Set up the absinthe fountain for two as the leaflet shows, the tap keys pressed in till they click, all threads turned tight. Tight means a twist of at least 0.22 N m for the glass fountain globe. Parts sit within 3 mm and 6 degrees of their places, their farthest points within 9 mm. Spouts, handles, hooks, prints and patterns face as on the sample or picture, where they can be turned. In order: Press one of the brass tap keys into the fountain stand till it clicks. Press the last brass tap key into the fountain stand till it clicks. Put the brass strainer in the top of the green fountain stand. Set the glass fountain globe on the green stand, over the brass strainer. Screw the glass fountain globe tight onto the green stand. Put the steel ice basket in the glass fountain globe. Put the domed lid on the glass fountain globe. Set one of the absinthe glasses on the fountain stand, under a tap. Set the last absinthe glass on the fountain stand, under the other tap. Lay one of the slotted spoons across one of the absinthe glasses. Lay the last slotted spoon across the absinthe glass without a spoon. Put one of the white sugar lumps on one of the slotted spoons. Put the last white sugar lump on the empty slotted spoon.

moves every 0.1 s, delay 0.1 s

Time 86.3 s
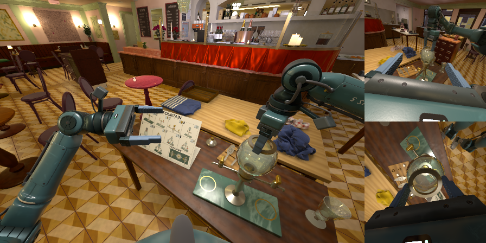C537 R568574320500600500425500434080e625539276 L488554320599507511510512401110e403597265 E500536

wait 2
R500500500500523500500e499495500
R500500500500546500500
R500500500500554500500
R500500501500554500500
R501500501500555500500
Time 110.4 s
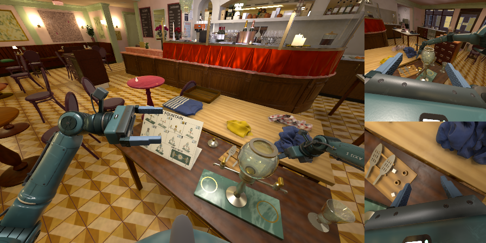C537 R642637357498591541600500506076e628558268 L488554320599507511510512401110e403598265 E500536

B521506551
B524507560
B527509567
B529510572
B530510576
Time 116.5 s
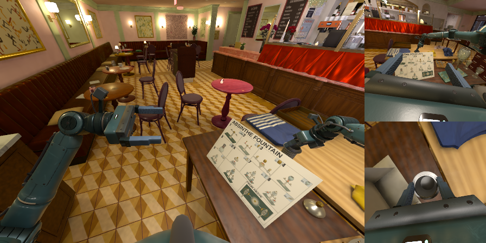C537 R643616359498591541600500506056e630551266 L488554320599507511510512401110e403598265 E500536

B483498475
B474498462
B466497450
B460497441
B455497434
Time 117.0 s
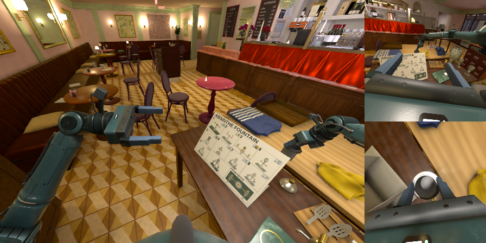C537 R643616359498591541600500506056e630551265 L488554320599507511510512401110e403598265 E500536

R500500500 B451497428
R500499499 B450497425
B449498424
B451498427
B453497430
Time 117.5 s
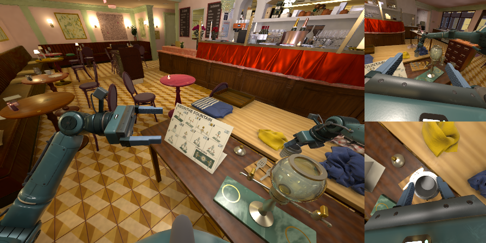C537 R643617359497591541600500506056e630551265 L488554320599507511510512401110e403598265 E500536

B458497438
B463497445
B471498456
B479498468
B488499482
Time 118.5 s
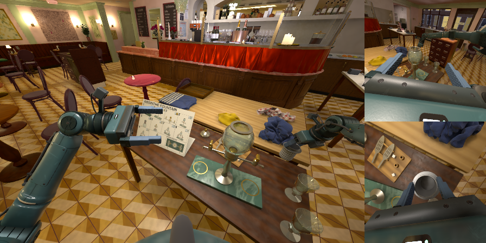C537 R640614359497591541600500508056e631550264 L488554320599507511510512401110e403598265 E500536

R479476494500495500500
R472469493500493500500
R470463490500492500500
R470460488500492500500
R471460487499493501500
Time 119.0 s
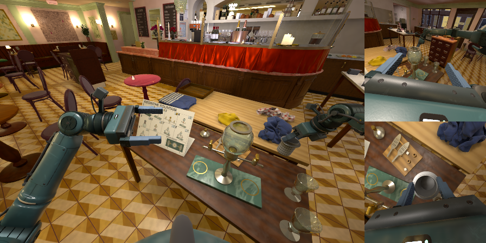C537 R625595354492591540598500521056e634545258 L488554320599507511510512401110e403598265 E500536

R471459487499493501500
R472459487500493500500
R472459487500493500500
R471460487500493501500
R469461488500493501500
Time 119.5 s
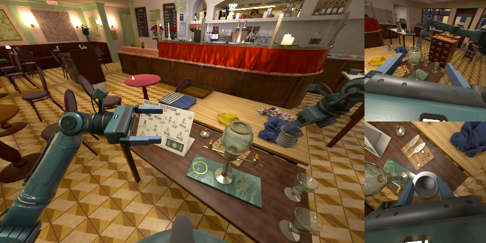C537 R610574346486591539594500533056e635542255 L488554320599507511510512401110e403598265 E500536

R467461488500493500500
R465462490499494500500
R463465491499494500500e495489513
R460469492500493500500
R458472493500493500500
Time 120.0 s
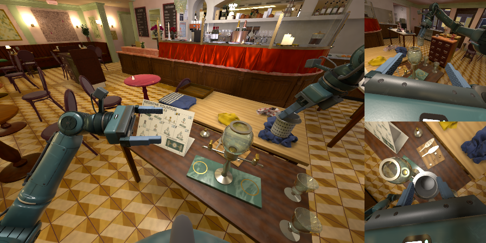C537 R590555341482591536590500545056e633536261 L488554320599507511510512401110e403598265 E500536

R454479495500493500500
R452487497500492500500
R456495498500493501500
R463500499500494501500
R474503499500496500500
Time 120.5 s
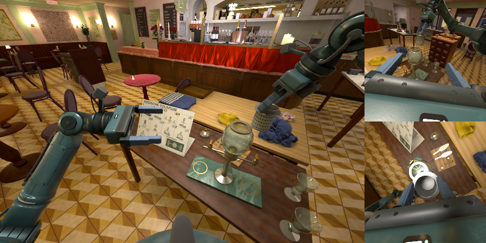C537 R569550340478591534584500555056e627533272 L488554320599507511510512401110e403598265 E500536

R485502499500497500500
R493501500
hold
hold
hold
R498501503
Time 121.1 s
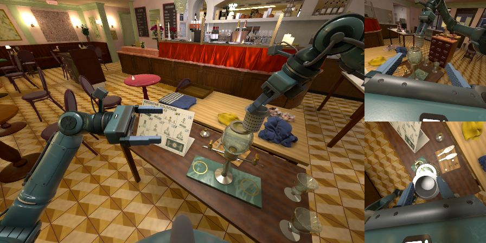C537 R564551340477591533582500557056e625533275 L488554320599507511510512401110e403598265 E500536

R496501507
R492502512
R490504515
R491506513501500500500
R494507509
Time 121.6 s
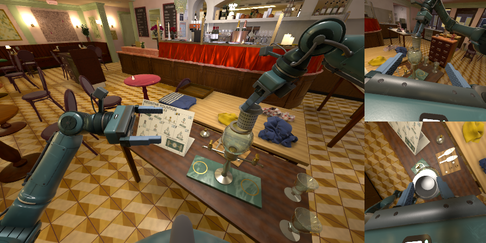C537 R560553346477591534582500557056e622533279 L488554320599507511510512401110e403598265 E500536

R497508504
R499508501
R500506500
R500505500
hold
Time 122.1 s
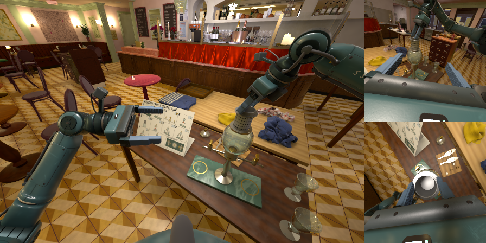C537 R560557347477591534582500557056e622535280 L488554320599507511510512401110e403598265 E500536

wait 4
R500499500
hold
R500499500
hold
hold
R500504500e501497498
R500509500
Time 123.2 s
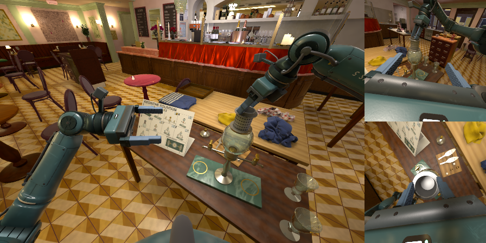C537 R560557347477591534582500557056e622534280 L488554320599507511510512401110e403598265 E500536

R500514500
R500519500
R500522500
R500521500
R500517500
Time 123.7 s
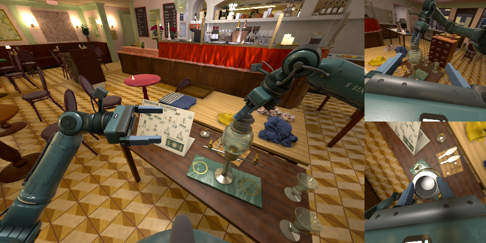C537 R560566347477591534582500557056e623538278 L488554320599507511510512401110e403597265 E500536

R500513500
R500509500
R500507500500500500520
hold
hold
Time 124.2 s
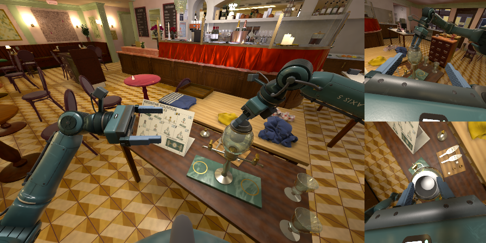C537 R560572347477591534582500557069e624539278 L488554320599507511510512401110e403597265 E500536

hold
R501499499
R502496498
R502491497
R504484494500501500500
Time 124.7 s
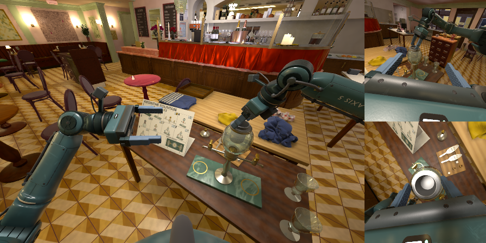C537 R560570347477591534582500557076e624539277 L488554320599507511510512401110e403597265 E500536

R505479491501502501500
R507479487503506502500
R508482484505510502500
R508485482507513503500
R508487481508514504500
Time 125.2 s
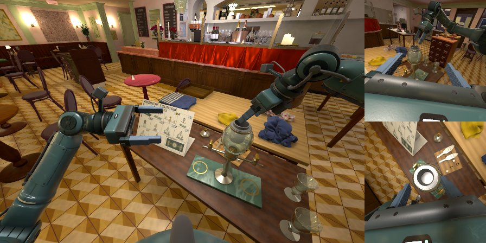C537 R563560340479588542588499547076e629537269 L488554320599507511510512401110e403597265 E500536

R508487480508514504500
R508487480507513503500
R506491484504509502500
R504495490502505502500
R502498496501503501500
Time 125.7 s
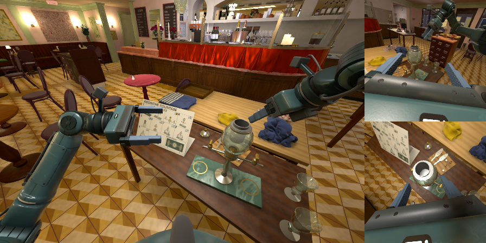C537 R568554330485581556597500526076e633537259 L488554320599507511510512401110e403597265 E500536

hold
hold
hold
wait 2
L500500502501499500500
L500501505502498501500
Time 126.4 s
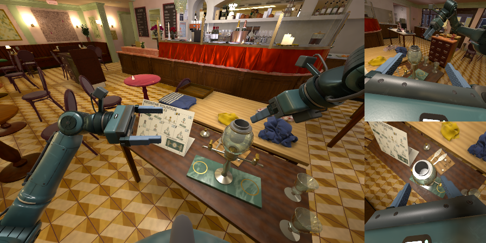C537 R568554330485581557597500525076e633537259 L488554320599507511510512401110e403597265 E500536

L499501509504496501500
L498502513506494502500
L498502516508492503500
L497502520509491503500
L496501523511489504500
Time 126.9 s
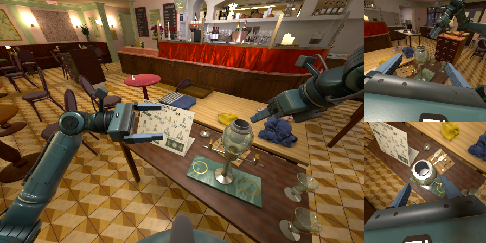C537 R568554330485581557597500525076e633537259 L486555328597509524521525405110e403597266 E500536

L494500525513488505500e496495501
L491499528516487506500e495495500
L489497530518486506500e496496501
L487495531520484507500e497497501
L485492531522484509500e497496502
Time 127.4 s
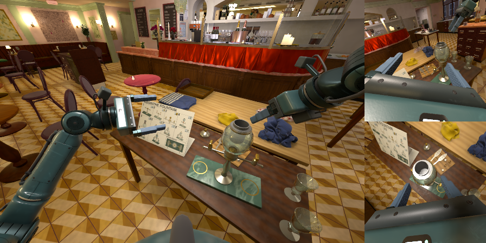C537 R568555330485581557597500525076e633537259 L481554343586508550538554425110e401595267 E500536

L482489530524483511500e496495502
L481486529526483512500e496495502
L480481526528483513500e496495502
L479477523530483514500e496495502
L479474519532483516500e496495502
